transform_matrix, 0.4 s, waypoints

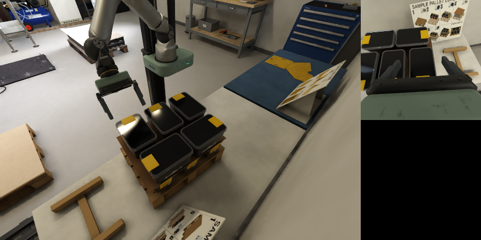R 491 -532 1100, 73 -8 -68, -10 -100 0, 110. Base. Camera 924 -679 1484, -51 47 -73, 68 74 0
matrix: 0.680 -0.099 0.726 0.491 -0.064 -0.995 -0.075 -0.532 0.730 0.005 -0.683 1.100; gripper: 0.110
base: 0.000 0.000 0.000

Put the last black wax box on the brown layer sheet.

matrix: 0.689 -0.090 0.719 0.467 -0.062 -0.996 -0.065 -0.530 0.722 0.000 -0.692 1.142
base: 0.000 -0.001 0.000
